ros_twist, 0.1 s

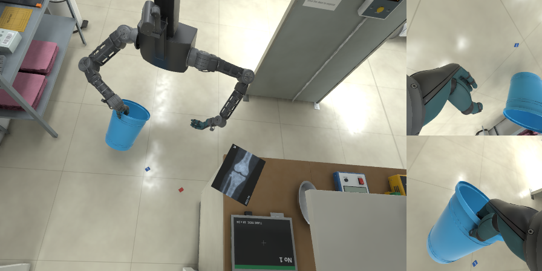R 434 -167 403, 41 -6 -91, -90 12 -42, 0, tips 15 41 124, 22 53 125, 4 54 125, -12 56 120. L 255 302 325, -2 -100 -8, -4 -8 100, 39, tips 15 -19 124, 21 -73 126, 4 -73 125, -12 -74 122. Base. Camera 1095 394 1910, -44 1 -90, -29 95 15

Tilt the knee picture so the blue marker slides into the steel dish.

right_twist: {linear: {x: 0.000, y: 0.000, z: 0.000}, angular: {x: 0.00, y: 0.00, z: 0.00}}
right_gripper: {position: 0.000}
right_thumb: {thumb_x: 0.000, thumb_y: 0.000, thumb_z: 0.000}
right_index: {index_x: 0.000, index_y: 0.000, index_z: 0.000}
right_middle: {middle_x: 0.000, middle_y: 0.000, middle_z: 0.000}
right_ring: {ring_x: 0.001, ring_y: -0.008, ring_z: -0.009}
left_twist: {linear: {x: 0.000, y: 0.000, z: 0.000}, angular: {x: 0.00, y: 0.00, z: 0.00}}
left_gripper: {position: 0.039}
left_thumb: {thumb_x: 0.000, thumb_y: 0.000, thumb_z: 0.000}
left_index: {index_x: 0.000, index_y: 0.000, index_z: 0.000}
left_middle: {middle_x: 0.000, middle_y: 0.000, middle_z: 0.000}
left_ring: {ring_x: 0.000, ring_y: 0.000, ring_z: 0.000}
cmd_vel: {linear: {x: -0.268, y: -0.093}, angular: {z: -0.51}}
